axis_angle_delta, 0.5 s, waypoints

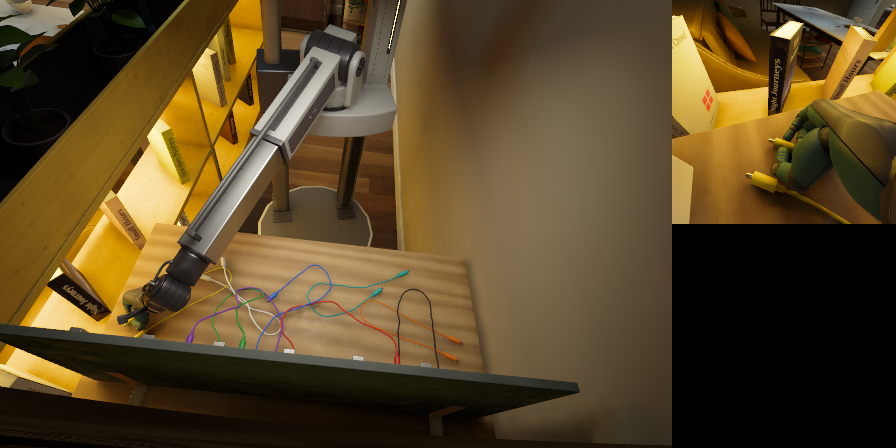R 659 -564 -3, 35 -33 -88, -80 -60 -9, 0, tips 17 35 104, 19 59 104, 6 36 87, -9 32 78, -18 32 70. Base. Camera 1011 -161 899, -57 15 -81, 12 99 9

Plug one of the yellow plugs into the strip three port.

position: -0.1 0.0 0.7; thumb: 0.2 1.6 -1.0; index: 0.4 -1.6 -1.1; middle: 0.1 -0.4 -0.8; ring: 0.0 -0.2 -0.6; little: 0.2 -0.2 -0.8
base: 0.0 0.0 0.0
